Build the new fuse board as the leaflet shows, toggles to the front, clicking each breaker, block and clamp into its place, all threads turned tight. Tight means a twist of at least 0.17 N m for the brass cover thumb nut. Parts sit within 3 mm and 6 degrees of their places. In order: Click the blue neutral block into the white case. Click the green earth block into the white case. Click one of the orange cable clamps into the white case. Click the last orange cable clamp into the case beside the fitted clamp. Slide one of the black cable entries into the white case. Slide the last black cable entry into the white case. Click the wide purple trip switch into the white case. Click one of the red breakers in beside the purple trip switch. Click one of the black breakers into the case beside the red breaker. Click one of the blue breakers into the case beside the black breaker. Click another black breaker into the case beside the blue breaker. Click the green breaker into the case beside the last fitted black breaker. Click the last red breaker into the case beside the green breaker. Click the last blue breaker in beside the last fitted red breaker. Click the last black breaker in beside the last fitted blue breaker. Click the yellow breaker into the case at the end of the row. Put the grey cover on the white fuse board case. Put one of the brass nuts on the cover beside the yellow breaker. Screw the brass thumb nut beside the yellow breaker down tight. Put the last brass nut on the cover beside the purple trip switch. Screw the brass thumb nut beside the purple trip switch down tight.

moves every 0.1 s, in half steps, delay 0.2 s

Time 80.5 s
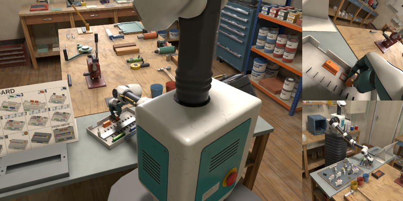C532 R447693526491600504424491564000t498540621i519550622m506545562r490543556l478542551e505625442

hold
hold
hold
R500498497510496493500
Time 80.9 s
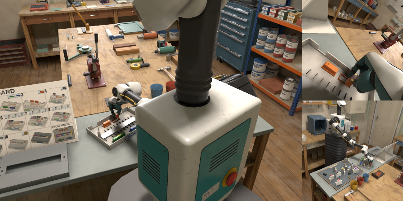C532 R447690526492600504424491564000t498540621i519550622m506545562r490543556l478542551e506628441

R500502497518494485500
R502510496517496486500
R500514497510498493500
R500518497
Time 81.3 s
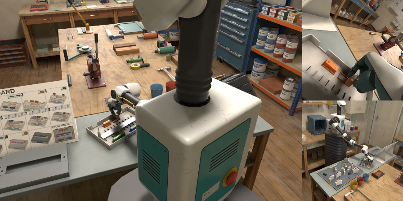C532 R447691526497599511422491562000t498540621i519550622m506545562r490543556l478542551e505629439

R500518497
R500518497
R501522494
hold
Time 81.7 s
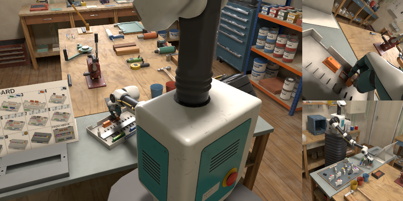C532 R447694527499599514421490561000t498540621i519550622m506545562r490543556l478542551e504628439

hold
hold
R501512494
R501502494
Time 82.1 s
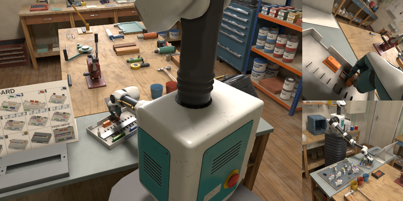C532 R447694527498599515421490561000t498540620i519549622m506545562r490543556l478542551e503626440

R501496494
R502490496
R501490494
hold
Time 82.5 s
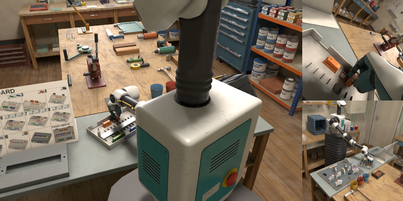C532 R447693527499599514421491561000t498541620i519550622m506545562r490543556l478542551e504627439

hold
hold
hold
R499504498t519525491i502483491
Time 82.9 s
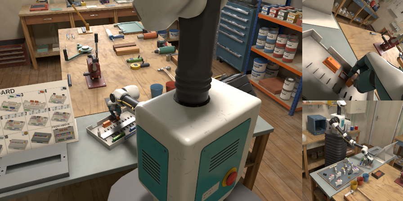C532 R447693527499599513421491561000t498541620i519550622m506545562r490543556l478542551e505629439

R499512498i502482491
R500518497t519525491i502481490
R502526496t520525491
R502532496
